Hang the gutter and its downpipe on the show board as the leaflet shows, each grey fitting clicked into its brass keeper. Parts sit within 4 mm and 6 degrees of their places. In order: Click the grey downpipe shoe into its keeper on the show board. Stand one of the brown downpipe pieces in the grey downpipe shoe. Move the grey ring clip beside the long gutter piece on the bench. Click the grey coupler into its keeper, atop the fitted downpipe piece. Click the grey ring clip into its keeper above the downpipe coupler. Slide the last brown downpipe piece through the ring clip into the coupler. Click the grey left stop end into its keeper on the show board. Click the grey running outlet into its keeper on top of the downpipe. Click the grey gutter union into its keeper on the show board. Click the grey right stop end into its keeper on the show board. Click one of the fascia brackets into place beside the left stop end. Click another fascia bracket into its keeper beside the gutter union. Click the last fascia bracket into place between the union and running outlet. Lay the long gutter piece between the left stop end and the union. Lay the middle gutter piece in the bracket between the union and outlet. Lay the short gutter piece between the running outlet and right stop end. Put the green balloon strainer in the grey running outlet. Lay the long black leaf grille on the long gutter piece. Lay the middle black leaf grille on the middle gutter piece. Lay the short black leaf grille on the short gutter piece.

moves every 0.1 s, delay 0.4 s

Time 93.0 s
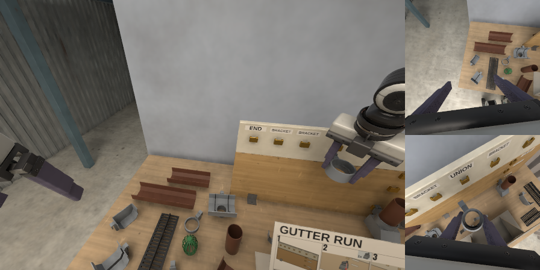C533 R596587332519595524564507423056e631533259 L422570298496594534599500511128e368518226

R542514495
R552517494500501500500
R556518493500501500500
R557518493500502500500
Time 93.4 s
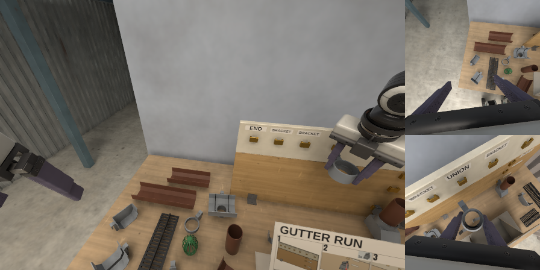C533 R600588331519595524564507423056e632534257 L422570298496594534599500511128e369518226

R557519492
R557519492
R558518493501501500500
R557518493501502500500
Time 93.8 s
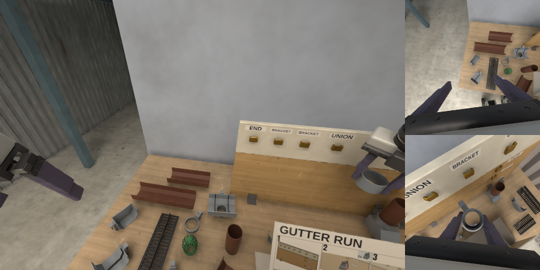C533 R622596329519595524562507422056e637541245 L422570298496594534599500511128e368518226

R552519496
R544521500500501499500
R530522507500501499500
R517520513
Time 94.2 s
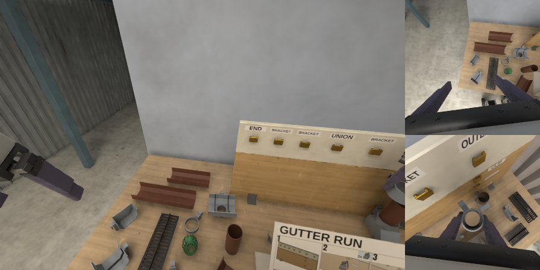C533 R648604326518595524561508421056e638544235 L422570298496594534599500511128e368518226

R507515512
R501508508
R500503504
R500501502
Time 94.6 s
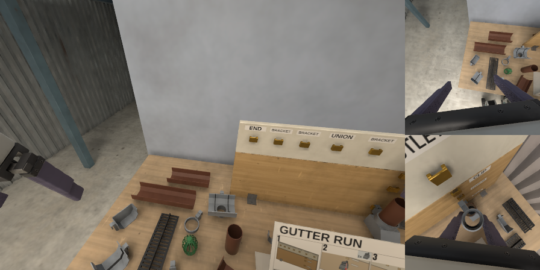C533 R665614327519595523560507420056e638544237 L422570298496594534599500511128e368518226

hold
hold
hold
R501504503
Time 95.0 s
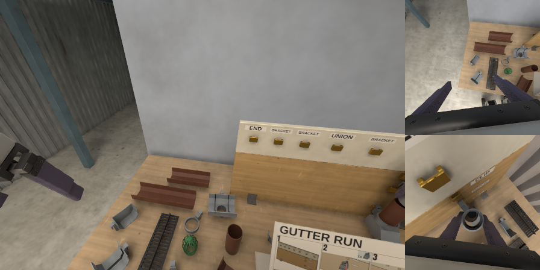C533 R666617330519595523560507420056e637543241 L422570298496594534599500511128e368518226

R502508506500501500500
R501510505
R500510502
R500506501
R500503502
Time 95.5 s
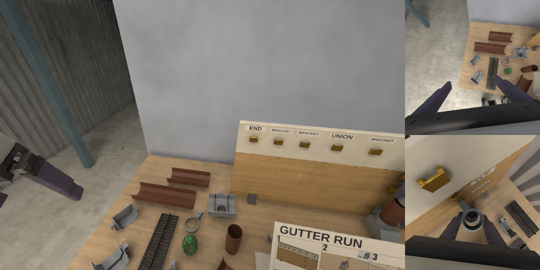C533 R666618330519595523560507420056e637543242 L422570298496594534599500511128e368518226

R500502503
R500501503499500501500
R500502502497500501500
R500503502494500501500
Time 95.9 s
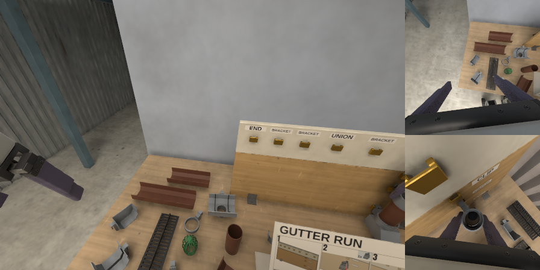C533 R667622332520595523559508420056e637543244 L422570298496594534599500511128e368518226

R500507501493500501500
R500510501494500501500
R500513501496500501500
R500509501
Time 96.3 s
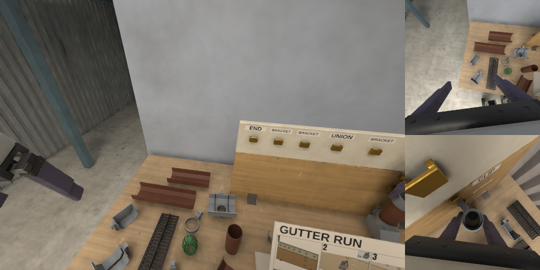C533 R667623333519596521559506420056e636543247 L422570298496594534599500511128e369518226

R500509502500500500500
R500513502
R500518502500500500500
R500522501499500500500
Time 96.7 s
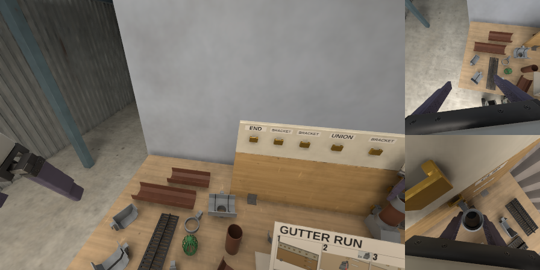C533 R667625332517598513559500419056e634543253 L422570298496594534599500511128e368518226

R500523501
hold
hold
R500513501499499501521
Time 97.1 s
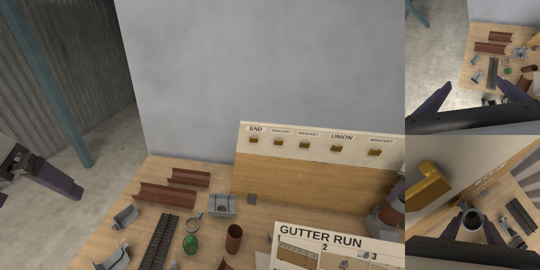C533 R668625333517598513559500419056e635543255 L422571298497594534599499511128e369518227

R500505501500499501500
R500503501
hold
hold
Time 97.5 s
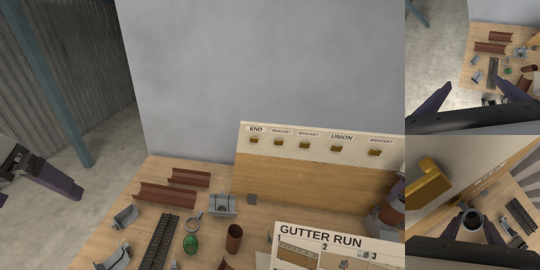C533 R668626333518597513558500419056e635543256 L422571298497594534599499511128e370518227

hold
R500499500
hold
hold
